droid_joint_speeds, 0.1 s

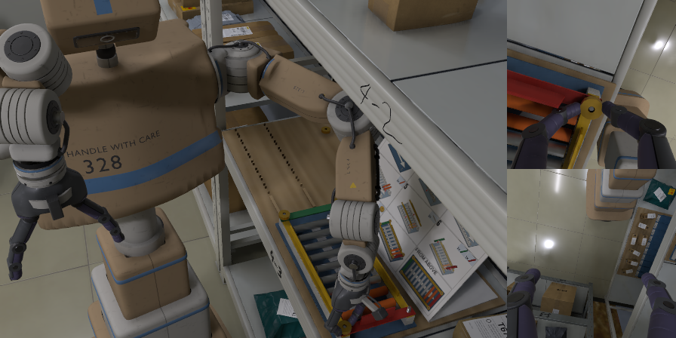R joints 150 9 -122 83 -85 59 60, 368 -180 453, 0 0 -100, 0 100 0, 126, tips 0 -74 146, 0 74 147. L joints 94 24 -125 71 -59 13 -120, 464 292 67, 0 0 -100, 18 -98 0, 23, tips 0 20 146, 0 -20 146. Torso joints 549. Base. Camera 958 -198 1046, -68 37 -64, 48 88 0

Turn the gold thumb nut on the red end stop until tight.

[0.00, 0.00, 0.01, 0.01, 0.00, 0.00, 0.01, 0.00, 0.000, 0.000, 0.000, 0.000, 0.000, 0.000, 0.00, 0.00, 0.00, 0.01, 0.00, -0.01, 0.00, 0.93, 0.000, 0.006, 0.010, 0.000, -0.016, 0.010, 0.000, 0.000, 0.000, 0.00]
